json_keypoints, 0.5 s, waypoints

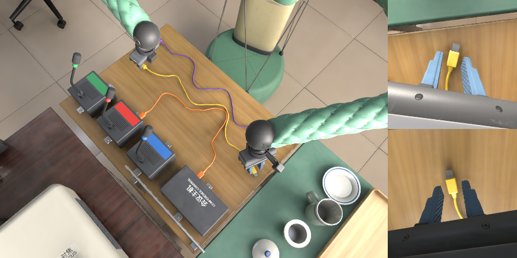R 623 -289 37, -5 -26 -97, -99 17 0, 30. L 812 266 34, 16 21 -97, 78 -62 0, 30. Camera 1124 164 1017, -33 -14 -93, -45 89 2
{"right": {"points": [628.5, -258.4, 152.5, 647.5, -293.4, 36.6, 598.4, -285.0, 36.7]}, "left": {"points": [793.3, 241.6, 149.8, 831.7, 250.7, 33.8, 792.7, 281.8, 34.0]}}

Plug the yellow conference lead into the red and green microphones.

{"right": {"points": [629.4, -260.7, 132.4, 648.4, -295.8, 16.5, 599.2, -287.2, 16.6]}, "left": {"points": [793.8, 240.2, 131.5, 832.4, 249.3, 15.6, 793.4, 280.4, 15.7]}}
